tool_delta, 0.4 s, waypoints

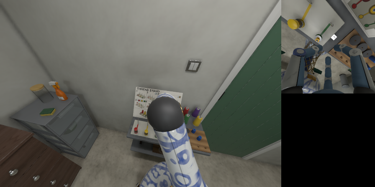R 174 669 379, 0 100 -1, 100 0 -1, 36, tips 0 -26 146, 23 13 146, -23 13 147. Base. Camera 785, 0 65 76, 100 0 0

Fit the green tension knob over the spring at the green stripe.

R500557524500500413499t500501500i500500500m500500500 B500500500
